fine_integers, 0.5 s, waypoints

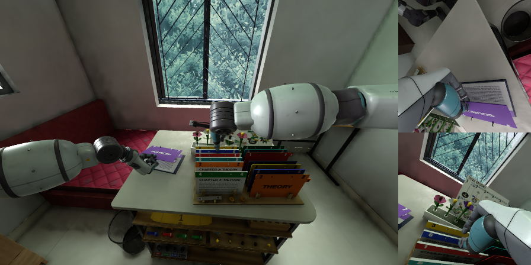R 748 -91 186, 10 -3 -99, 95 -28 11, 2, tips 21 42 153, 24 75 155, 9 54 93. L 772 237 79, 89 -28 -36, 45 47 76, 0, tips 21 -51 152, 29 -64 154, 9 -55 79. Base. Head 0 32. Camera 243 0 572, 85 0 -53, 0 -100 0
74777,-9106,18579,24510,18282,1032,225,2096,4188,15350,2404,7474,15509,877,5431,9253,77199,23726,7918,11513,15867,4245,0,2081,-5107,15189,2935,-6432,15426,883,-5548,7886,0,0,0,-15,5590

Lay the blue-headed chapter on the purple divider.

75093,-9196,16705,24510,18281,1034,233,2112,4182,15348,2405,7486,15510,878,5432,9264,77176,23730,6384,11508,15861,4246,49,3248,-7004,14465,2876,-4491,14525,883,-5550,7877,1,1,1,-25,5617
